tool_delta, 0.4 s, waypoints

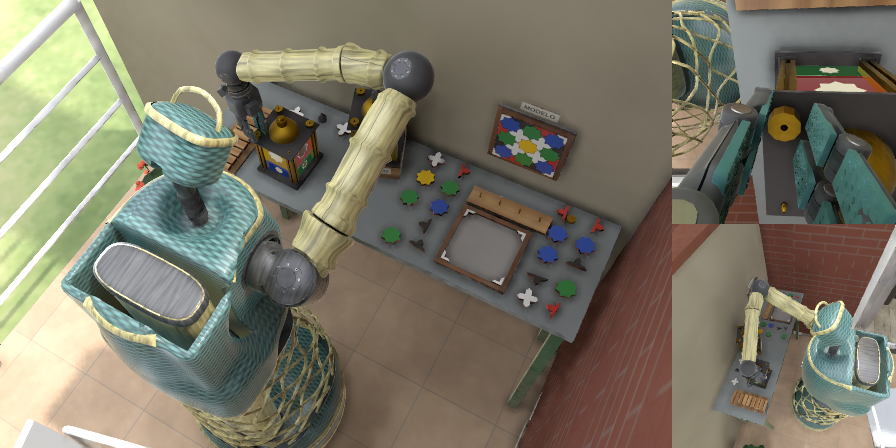R -324 1483 1162, 9 99 -10, 75 0 66, 28. Base. Camera 1678, -5 87 49, 100 6 0

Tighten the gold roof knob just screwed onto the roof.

R498501510500516496489 B500500500
